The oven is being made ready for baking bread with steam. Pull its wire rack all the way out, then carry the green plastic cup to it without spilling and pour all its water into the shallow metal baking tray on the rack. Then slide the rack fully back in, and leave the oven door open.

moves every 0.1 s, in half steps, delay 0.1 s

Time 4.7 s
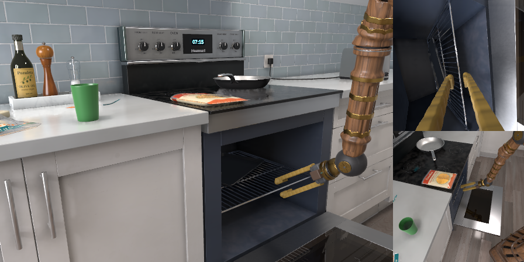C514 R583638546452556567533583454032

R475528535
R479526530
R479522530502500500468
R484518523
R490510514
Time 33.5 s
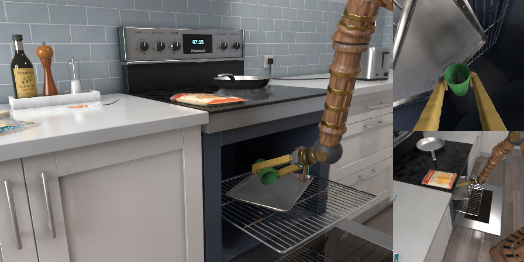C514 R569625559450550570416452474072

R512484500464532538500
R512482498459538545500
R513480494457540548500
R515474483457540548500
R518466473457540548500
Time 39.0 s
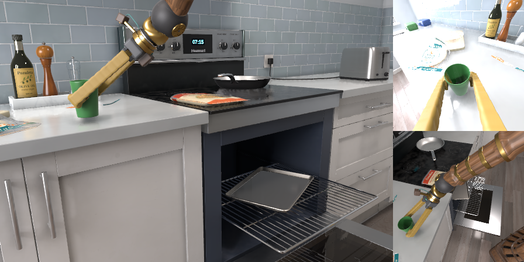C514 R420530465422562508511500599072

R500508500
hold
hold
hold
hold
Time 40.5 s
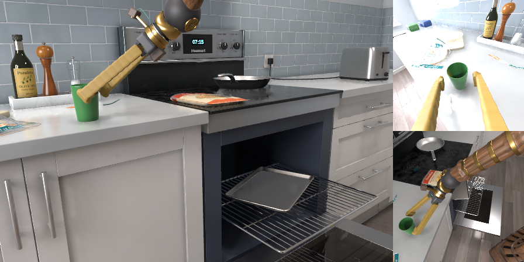C514 R432523464422562509511500599099

R625472493494508501500
R629492497492510499494
R630502499490512500500
R630506499488514500488
R630512499488516500500
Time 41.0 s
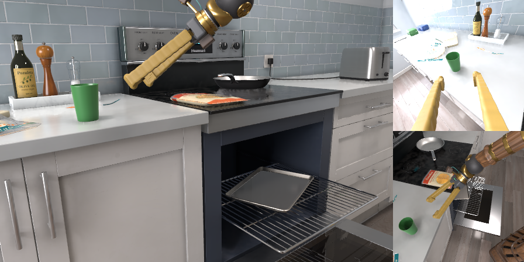C514 R467518462421560513521507597099

R630518501488516500482
R628520501488518500500
R628526503486520500488
R629534505484520501500
R627538505484522501491
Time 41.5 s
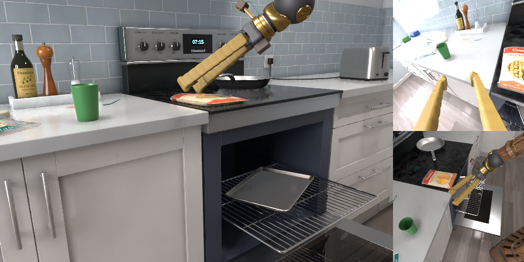C514 R499522463422560518535518592077

R623544506484524501500
R621550508482526503492
R619558510483528505500
R615564511481528505492
R611568512479530506500
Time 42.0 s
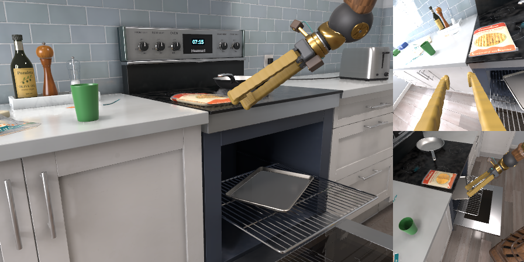C514 R536536465424559528555535576061

R609574512479532506491
R606580515479532506500
R602586515479532508492
R596590518479534510500
R592594519479536510492
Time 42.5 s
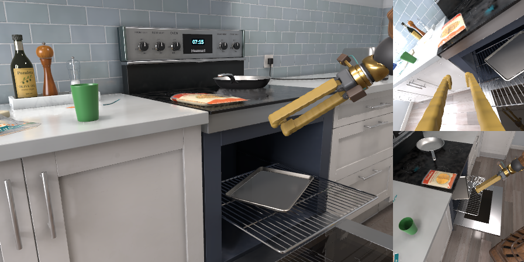C514 R562555468427558537568552552045

R590598517477536510500
R586600518478538512493
R583602521478538514500
R582604519480536513500
R582604519480536513500
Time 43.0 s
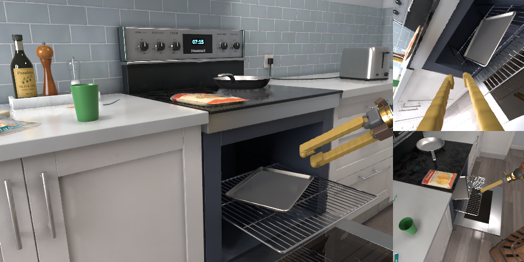C514 R586581473433557548571569516032

R582604519480538515500
R583602521480538515500
R581602521483538517500
R580600519483536517500
R578598517483536517500
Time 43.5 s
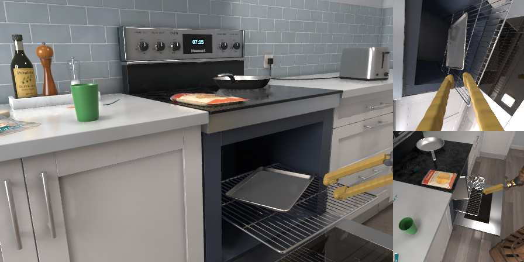C514 R608609478441556559557580481032

R568588517486532514500
R556578517490526512500
R537566524491522510500
R517558532493518507500
R498554535494512503500
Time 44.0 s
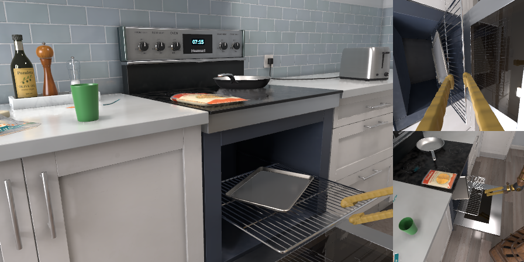C514 R625633484450555566536583458032

R485548541498506500500
R477540542500504500500
R474532539500502500500
R480522526
R487514516
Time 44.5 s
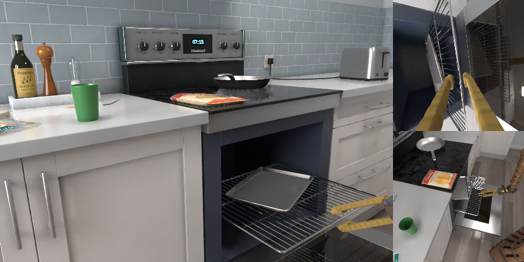C514 R621645494451556567533583455032

R495506507
hold
hold
hold
R500500500500500500468
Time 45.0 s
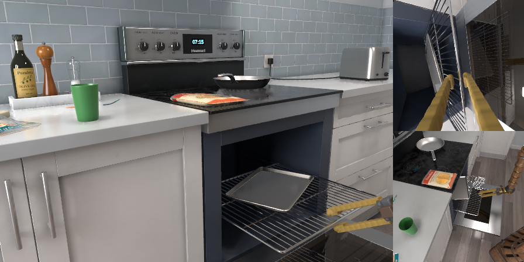C514 R620646496452556567533583455032

hold
hold
hold
hold
hold
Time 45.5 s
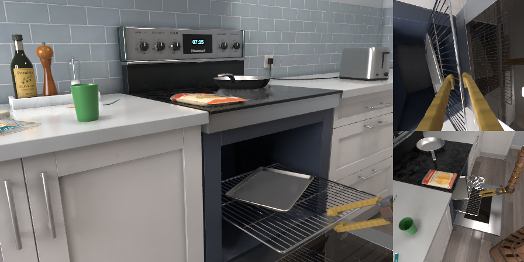C514 R620646496452556567533583455025

hold
hold
hold
hold
R497498505
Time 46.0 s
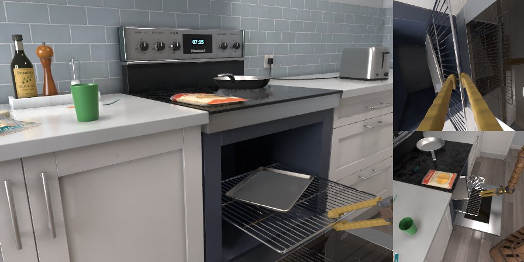C514 R620646496451555568532584456016

R491498510
R484498523
R473498535
R462498551
R452498565
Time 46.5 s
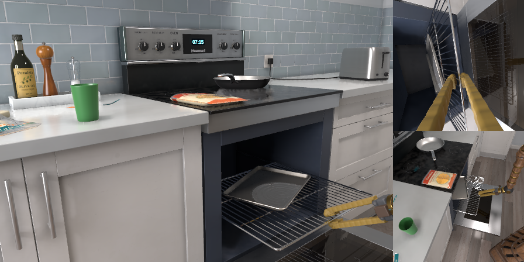C514 R616646500451554568532584456015

R445498574
R444498576
R442500577
R442500577
R442500577
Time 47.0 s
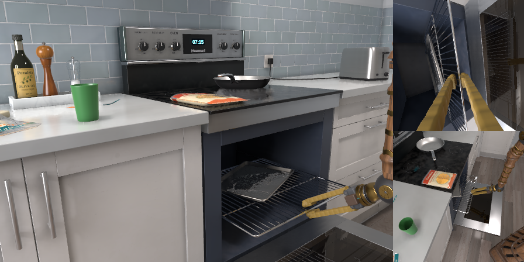C514 R601646522451555568532584455015

R442500577
R443500574
R445500572
R450500565
R457500556
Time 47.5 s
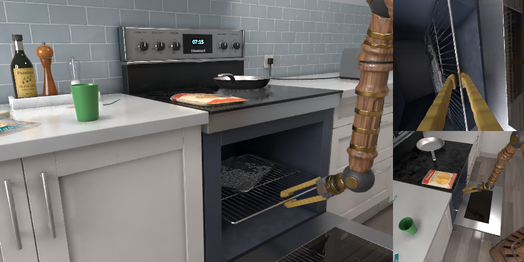C514 R586646543451555568532584455015

R465500544
R470500537
R473500533
R476500528
R480500524
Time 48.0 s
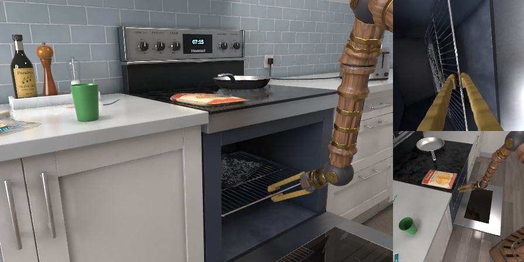C514 R578646554451555568532584456015

R485500517
R489500510
hold
hold
hold
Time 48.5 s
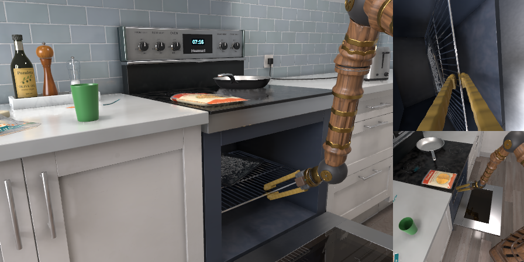C514 R576646557451555568532584456015

hold
hold
hold
hold
hold
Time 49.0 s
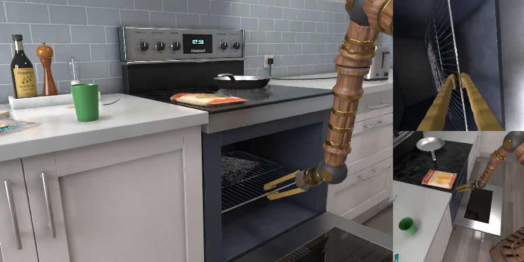C514 R576646557451554568532584456015

hold
hold
R493500505498500498516
hold
hold
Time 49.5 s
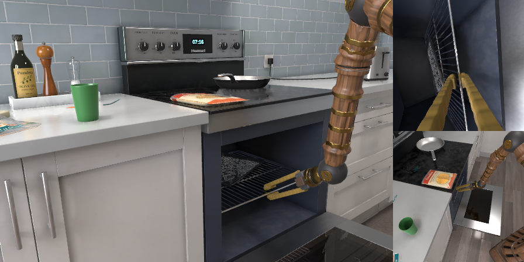C514 R576646557451554568532584456015

hold
hold
R500500502498500498500
hold
hold
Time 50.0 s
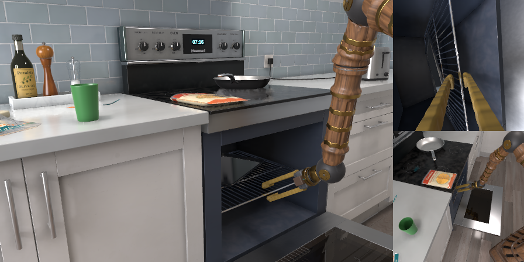C514 R575646558452556568532583455032

R503498495
R508492488
R515480479
R526466463
R538454449500500500517
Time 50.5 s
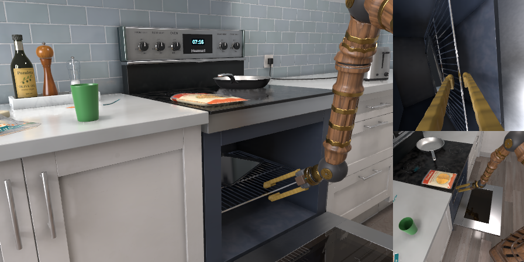C514 R576644555452556568532583455032

R546444438
R548438433498498498532
R550436433
R547436431498500500540
R549434431498500500540
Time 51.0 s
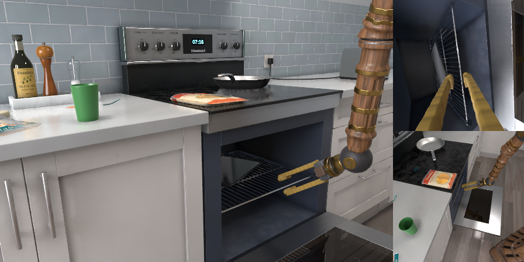C514 R590628536452556568533583455041

R548436433498498498535
R545440440
R534450450498498500500
R525466465
R515482481
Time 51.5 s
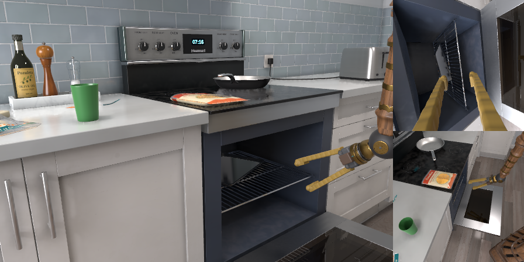C514 R601612520453557567533582454080

R507492491
hold
hold
hold
hold
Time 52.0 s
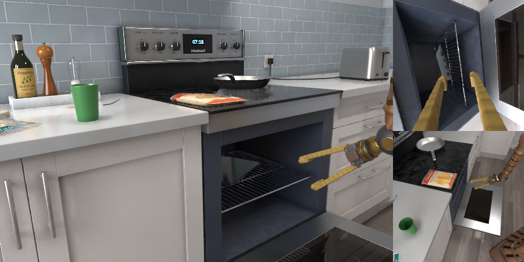C514 R603611519452557567534582454080

R500498500
hold
hold
hold
hold
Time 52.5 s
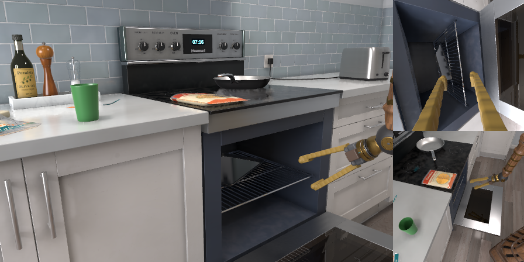C514 R603611519452557567534582454080

hold
hold
hold
hold
hold
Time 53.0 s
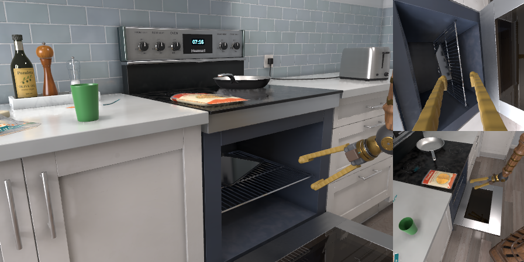C514 R603611519452557567534582454080

hold
hold
hold
hold
hold
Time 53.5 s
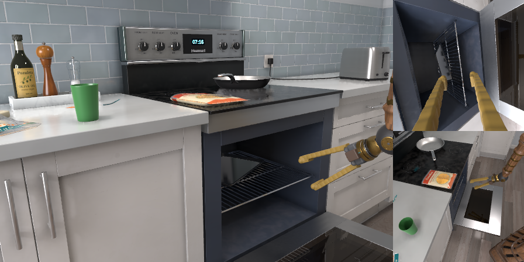C514 R603611519452557567534582454080

done
